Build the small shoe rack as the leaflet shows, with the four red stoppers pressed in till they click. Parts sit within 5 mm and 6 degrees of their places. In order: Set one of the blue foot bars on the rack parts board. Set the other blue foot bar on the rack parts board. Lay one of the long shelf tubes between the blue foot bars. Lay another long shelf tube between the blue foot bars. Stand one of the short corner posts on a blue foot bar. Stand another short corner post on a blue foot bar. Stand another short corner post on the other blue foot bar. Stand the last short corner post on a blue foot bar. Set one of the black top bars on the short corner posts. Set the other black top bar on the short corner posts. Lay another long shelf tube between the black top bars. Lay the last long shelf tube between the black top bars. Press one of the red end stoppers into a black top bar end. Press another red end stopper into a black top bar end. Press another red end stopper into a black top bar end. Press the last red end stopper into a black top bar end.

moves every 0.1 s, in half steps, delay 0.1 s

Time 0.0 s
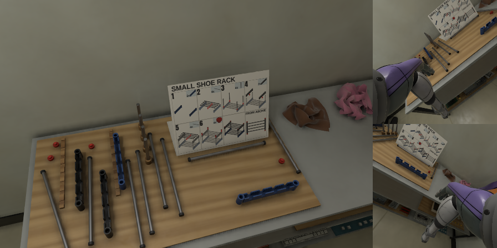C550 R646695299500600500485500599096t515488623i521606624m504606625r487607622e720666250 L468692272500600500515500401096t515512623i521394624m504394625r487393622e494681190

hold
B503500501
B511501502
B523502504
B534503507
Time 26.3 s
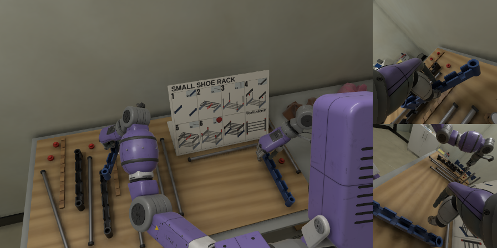C550 R581717391500600500403500474016t515525624i515568626m506543574r490541566e668676365 L439709397500600500599500487007t515468624i517437625m506456564r490458557e479685324

L502400499500564500500
L505404497502562499500
L516418491502562499500
L533438482500562500500
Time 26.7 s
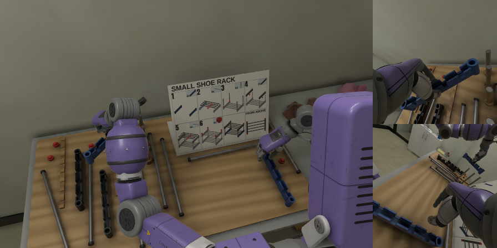C550 R581717391500600500403500474016t515525624i515568626m506543574r490541566e668677365 L440688397500600500583500445007t515468624i517437625m506455563r490458556e473678320

L555464472499560498500e478500464
L575484463499562498500
L584502458499562498500
L586518457499562498500
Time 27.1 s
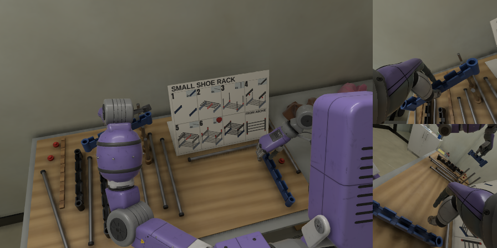C550 R581717391500600500403500474016t515525624i515568626m506543574r490541566e668676365 L450679392499600500551501414007t516468624i517437625m506455563r490458556e469678313

L579532461499560498500
L577546462499564498500
L573556462498562497500
L572562465498560497500
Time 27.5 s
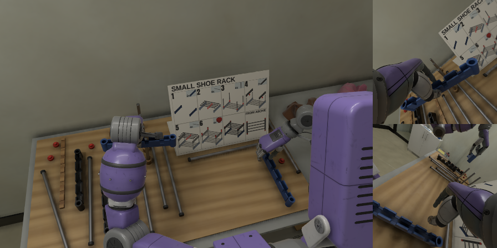C550 R581717391500600500403500474016t515525624i515568626m506543574r490541566e668676365 L467684383499600501507501400007t516468624i517437625m506455563r490458556e467686304

L570564466497562499500
L570564466497562499500
L572564465498562497500
L570564466498560497500
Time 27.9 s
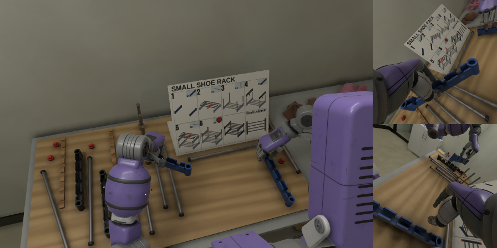C550 R581717391500600500403500474016t515525624i515568626m506543574r490541566e668676365 L482697375499600500462500407007t516468624i517437625m506455563r490458556e468694296

L572566465499562498500
L572564465499562498500
L572564465497562499500
L568562467497560499500e524532503
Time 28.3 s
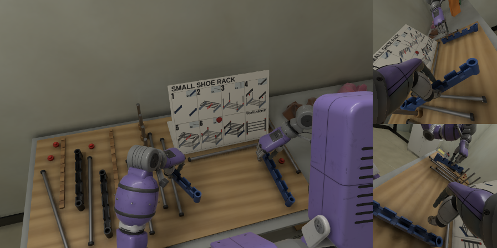C550 R581717391500600500403500474016t515525624i515568626m506543574r490541566e668676365 L498710368500600501425500434007t516468624i517437625m506455563r490458556e471700292

L561560471499554498500
L550558475499542498500
L531548483500528500500
L517534490500516500500
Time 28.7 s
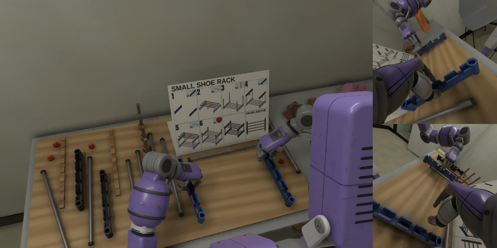C550 R581717391500600500403500474016t515525624i515568626m506543574r490541566e668676365 L510723362500600500406500467007t516468624i517437625m506455563r490458556e476706292

L505518497
L502508499
hold
hold
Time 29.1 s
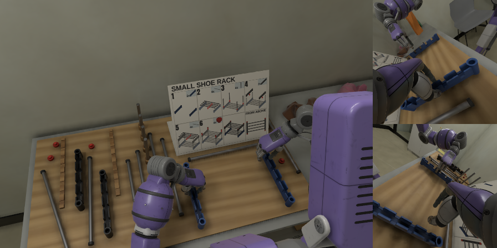C550 R581717391500600500403500474016t515525624i515568626m506543574r490541566e668676365 L513728360500600500403500474007t516468624i517437625m506455563r490458556e477708291

Lt503485496r500499499
Lr500502501
Li502516494r500502501
hold
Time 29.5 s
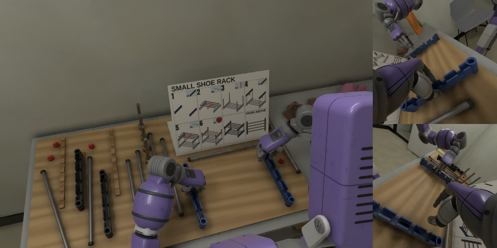C550 R581717391500600500403500474016t515525624i515568626m506543574r490541566e668676365 L513728360500600500404500474007t517469624i517437625m506455563r490459557e477708291

Lr500502501
Lt501485495i501515495
Lr500502501
hold
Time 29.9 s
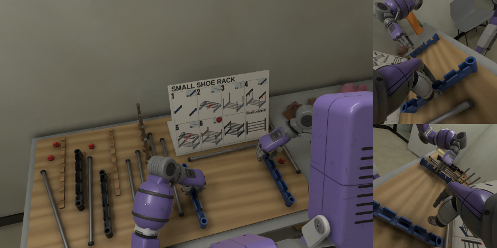C550 R581717391500600500403500474016t515525624i515568626m506543574r490541566e668676365 L513728360500600500404500474008t517469624i516438625m506455563r490461558e477708291

hold
hold
hold
L501502502500506500500
L501506502501510502500
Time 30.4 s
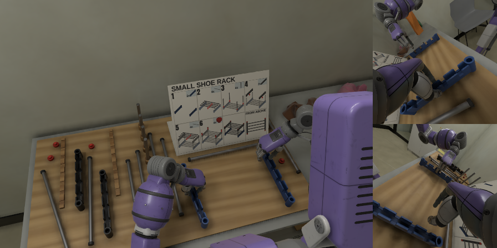C550 R581717391500600500403500474016t515525624i515568626m506543574r490541566e668676365 L513728360500600500404500474008t517469624i515437625m507455563r490462558e477708291

L501512502501512502500
L501516502500510500500
L501516502500506500500
L501510502
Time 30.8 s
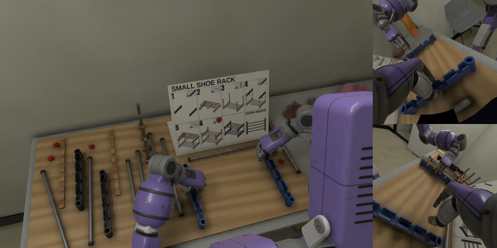C550 R581717391500600500403500474016t515525624i515568626m506543574r490541566e668676365 L513731361500600501402500481008t517469624i515437625m507455563r490462558e478708292

L500504500
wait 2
Lt500492498i501508498
Lt500501500i500501500
Li500499500
L500502500t500501500i500499500
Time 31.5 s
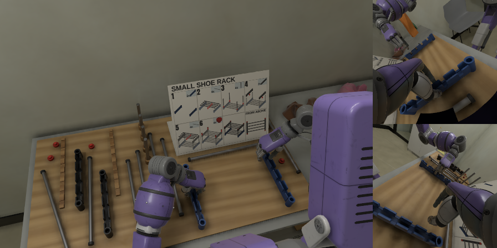C550 R581717391500600500403500474016t515525624i515568626m506543574r490541566e668676365 L513732361500600501402500482009t517470624i515436625m507455563r490462558e478708292

Lt500502500i500498500
Li500498500
Lt500502500
Lt500502500m500501503r500500502
L500496500t499502500i500499500m500501507r500499505
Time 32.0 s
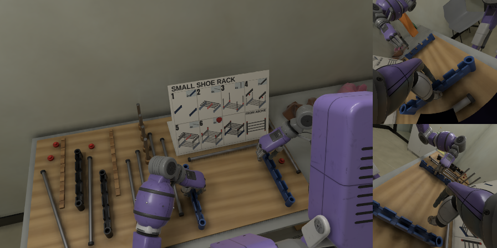C550 R581717391500600500403500474016t515525624i515568626m506543574r490541566e668676365 L513732361499600501402500482013t517473624i515434625m507455563r490462558e478708292

L500488500m500502505r500499506
L500472500m500500506
L499452498503498501500t499500500m500500505r500499503
L494440490m500499504e478474501
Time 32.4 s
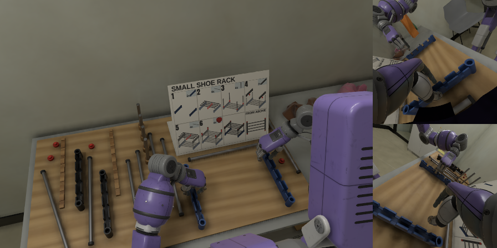C550 R581717391500600500403500474016t515525624i515568626m506543574r490541566e668676365 L513728361499600501402500482014t516474624i515432625m507457571r490461564e478708293

L486438471505498502500e462460477
L471448448508498502500m500500501e455458443
L459470422510496501500e460464403
L446488420510496501500e471470390
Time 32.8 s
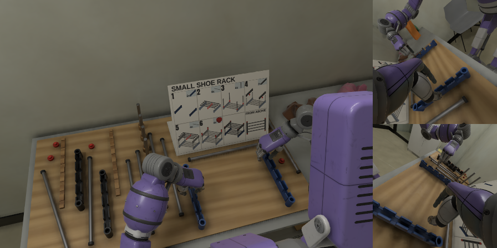C550 R581717391500600500403500474016t515525624i515568626m506543574r490541566e668676365 L509716353498600506402499480014t515474624i515432625m507457574r490460566e471701288

L436496442508496502500
L427500483508498502500
L416502526508498502500
L408504553508496502500
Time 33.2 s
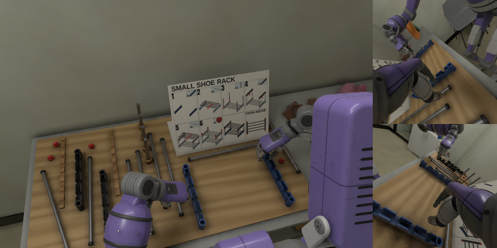C550 R581717391500600500403500474016t515525624i515568626m506543574r490541566e668677365 L495715345496599514403499477014t515474624i515432625m507457574r490460566e466695269

L405506560508496502500
L402514550511496503500
L397526532511496503500
L402536513509496504500
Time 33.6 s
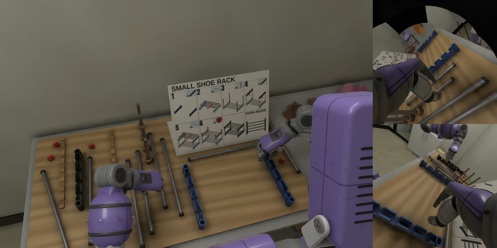C550 R581717391500600500403500474016t515525624i515568626m506543574r490541566e668677365 L474717356495598520403500474014t515474624i515432625m507457574r490460566e465693276

L419542502506496503500
L443538497506498503500
L471530498
L488518500
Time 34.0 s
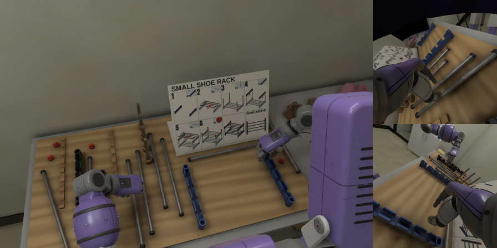C550 R581717391500600500403500474016t515525624i515568626m506543574r490541566e668677365 L459725356493597525404501473014t515474624i515432625m507457574r490460566e465693276

L497508499
hold
hold
hold
L500508500t500497500i500502500
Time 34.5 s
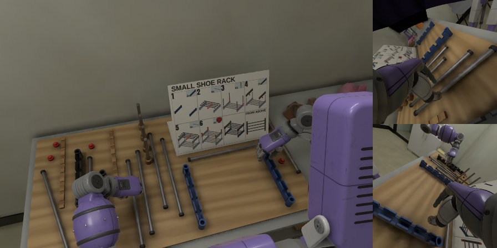C550 R581717391500600500403500474016t515525624i515568626m506543574r490541566e668677365 L458727356493597525404500473014t515474624i515432625m507457574r490460566e465694276

L500518500t501493499i501506499m500500499r500499499
L500528500t500498500i500502500m499500500r500499500
L503536501500498500500t500502500i500499500r500500501
L503536501m500500501
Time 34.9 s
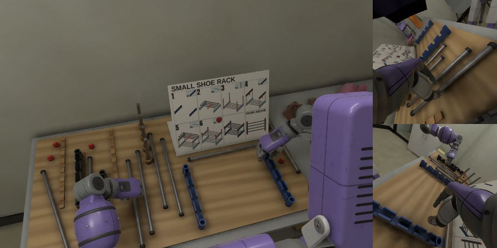C550 R581717391500600500403500474016t515525624i515568626m506543574r490541566e668677365 L458731356493597525404500473009t516470624i516436625m506457573r490459565e466695276

L500530500
L500522500
L500514500
hold
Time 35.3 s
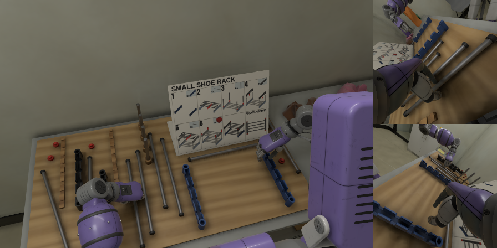C550 R581717391500600500403500474016t515525624i515568626m506543574r490541566e668677365 L458737356493597525404500472013t515473624i516434625m506457574r490460566e468698276

hold
Lt500497500i500501500
Lt500495500i500503500
Li500504500
Lt500496500i500504500
